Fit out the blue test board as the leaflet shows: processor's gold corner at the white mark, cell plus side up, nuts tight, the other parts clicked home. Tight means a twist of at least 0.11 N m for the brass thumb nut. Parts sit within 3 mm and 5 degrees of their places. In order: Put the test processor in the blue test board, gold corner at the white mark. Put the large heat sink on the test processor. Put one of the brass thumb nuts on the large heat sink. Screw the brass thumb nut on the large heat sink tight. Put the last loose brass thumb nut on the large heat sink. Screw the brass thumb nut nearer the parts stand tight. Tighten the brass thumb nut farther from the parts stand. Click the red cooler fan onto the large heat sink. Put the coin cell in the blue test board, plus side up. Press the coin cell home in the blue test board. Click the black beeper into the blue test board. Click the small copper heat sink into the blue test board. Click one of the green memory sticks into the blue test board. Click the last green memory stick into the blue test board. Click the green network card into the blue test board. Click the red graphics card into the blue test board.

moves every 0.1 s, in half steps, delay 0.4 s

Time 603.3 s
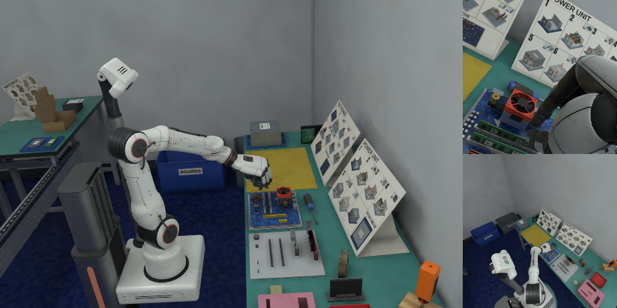C527 R513730624524596515597477491000t521553676i523580678m509562597r486557586l469558577e408634538

Rr500500503l501500502
Rm500500502l501500502
Rt500499500i500503501
Rt499486503i499518504m499499513l500499501
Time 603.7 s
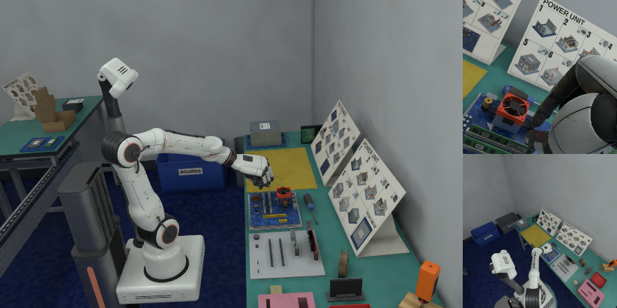C527 R513728621525595516597476491000t521552677i523581678m509562603r486557591l469557581e405634535

Rt499463504i501533504m498510541l500499501
Rt500450501i507547500m497548564
Rt501452496i510544497m498575553l501499501
R500498498t501468495i509532495m502565525
Ri505514497m504539504
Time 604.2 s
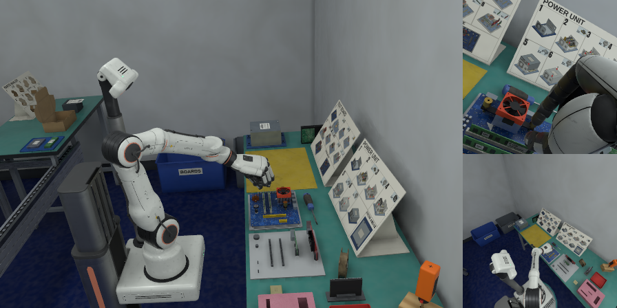C527 R513728621525595516597476491006t521548677i522588680m508562609r486557594l469557583e405634536

Ri502505499m503517500
hold
R507498494t500505501i500493501m500492500
R524498487501500504500t500511502i500488501m500489500
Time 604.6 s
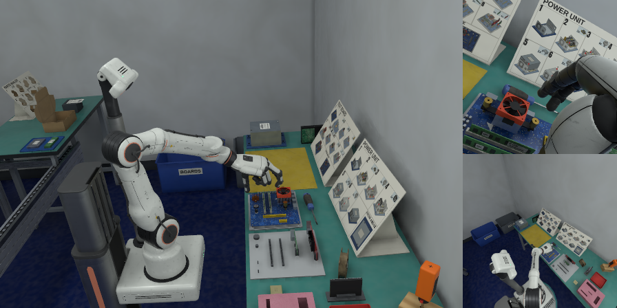C527 R513728621525595516597476491128t521489677i532644678m506632678r486557594l470555584e405634536

R540498475502498510500t500515501m500489500
R549496463501498514500t500513500i500496498m500489500
R549494451501498516500t500510500i500494499m500488500
R543492446501498516500t500511500i500490500m500488500
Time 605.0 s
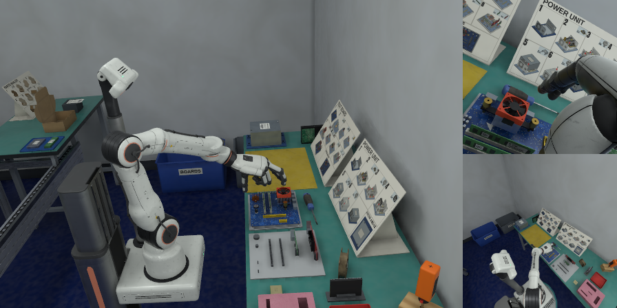C527 R514728621525595516597476491137t521486676i534644679m509646678r486557594l470555585e405634536

R538490441501498516500t500512500i500489500m500488500
R534490437503498516500t500510500i500490500m500488500
R530492432505498513500t500509500i500490500m500488500
R527492425504500511500t500509500i500489500m500488500
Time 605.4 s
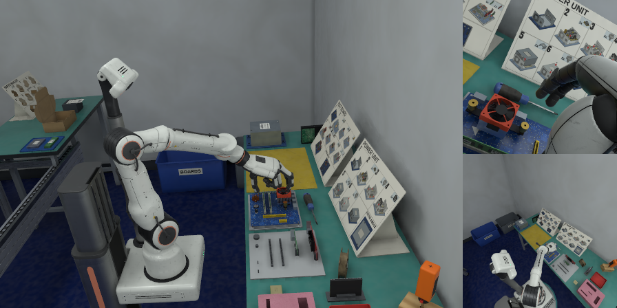C527 R523728614515597517599487493107t522503677i534633678m509629678r486557594l470555585e405634540

R525492419504500509500t500509500i500489500m500488500
R522494411508498507500t500509500i500488500m500487500
R518494404510498506500t500509500i500487500m500487500
R516496396510498506500t500510500i500487500m500487500
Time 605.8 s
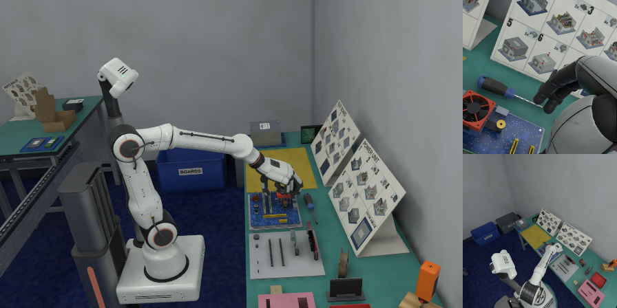C527 R530726601502598520600499495079t522516677i534618678m509614678r486557594l470555585e406633544

R515500390510498508500t500510500i500486500m500488500
R513504381512498508500t500511500i500487500m500494500
R509508379513498505500t500512500i500493500m500497500
R504516385518500496500t500502499i500497499m500498499
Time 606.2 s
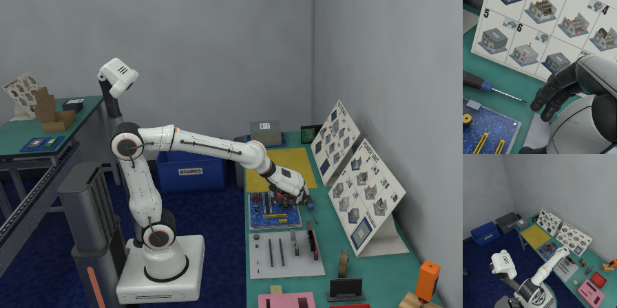C527 R535725582495596526600506496050t522528677i534602678m509597678r486557594l470555585e407633547

R499530400520502489500t500510497i499493498m500494498r500500497l500501498
R495544429519502484500t499504500i500499500m500499500r500500499l500501500
R494550464513502485500t500507499i500497499m500498499r500500499l500500499
R495546495507502492500t501513496i499494498m499495497r500501496l500500497
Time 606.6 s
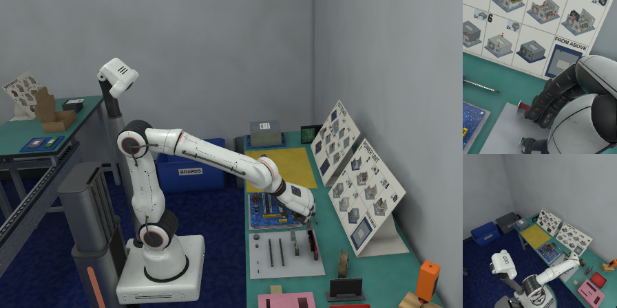C527 R537725558490593536599511499023t522542677i534587679m509586678r486557594l470555585e414633549

R496534509502502498500t500499501i500502501m500502501r500500501l500499501
R498516509
Rl501500502
Rl501500501
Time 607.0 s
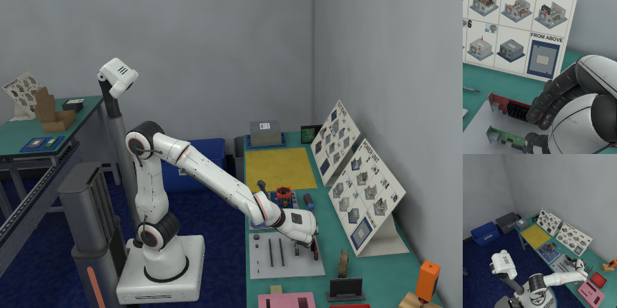C527 R538733542500587549600501499013t521549676i533583678m509583677r486557593l470556584e422633546

Rm500501500
hold
hold
R497500503
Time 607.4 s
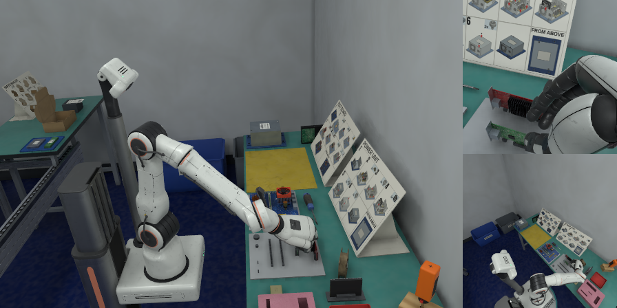C527 R538737543501587550600500498015t521548677i533585678m509584678r486557593l470555584e423633545

hold
R498498502
hold
hold
R502514508
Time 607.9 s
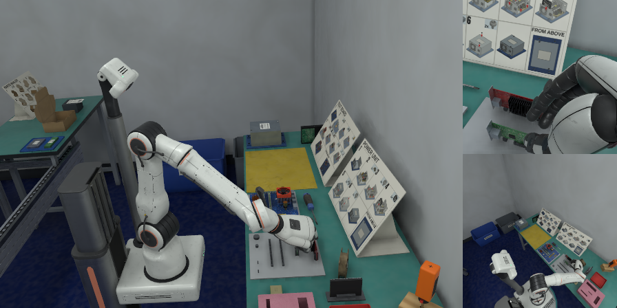C527 R537737544501587550600500498016t521548677i533585678m509585678r486557594l470555585e423633545

R506528517
R505536522
R503536522
R500530518
R499522513
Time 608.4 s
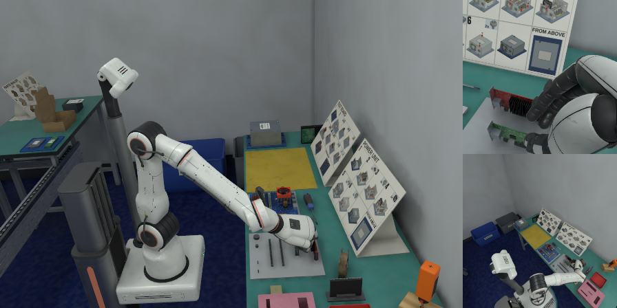C527 R538738545501587550600500498016t521548677i533585678m509585678r486557594l470555585e423633545

R497510507
hold
Rm500503501
R501500504m500504501
